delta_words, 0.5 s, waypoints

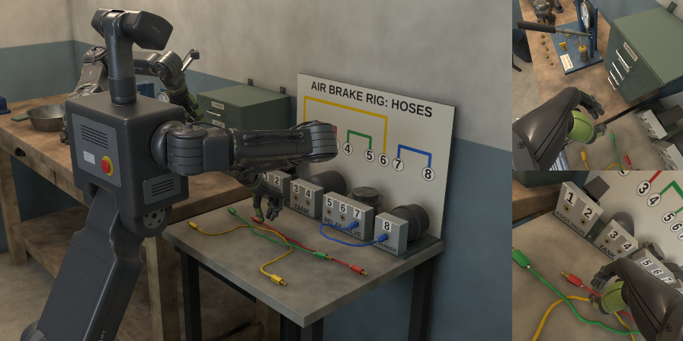R 22 777 1643, -1 100 -1, 78 2 63, 16, tips 15 32 124, 24 62 125, 6 62 125, -10 40 66, -21 39 59. L -180 521 1804, 60 80 -2, 51 -40 -76, 16, tips 15 -31 124, 23 -62 126, 6 -62 125, -10 -40 66, -21 -39 59. Base. Camera 816, 0 36 93, 100 1 0

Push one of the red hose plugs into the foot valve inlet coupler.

R right 1 down 21 away 9 tipright 1 close 1t500500500i500501500m500500500r500500500l500500500 L right 0 open 1t500500500i500500499m501499500r500500500l500500500
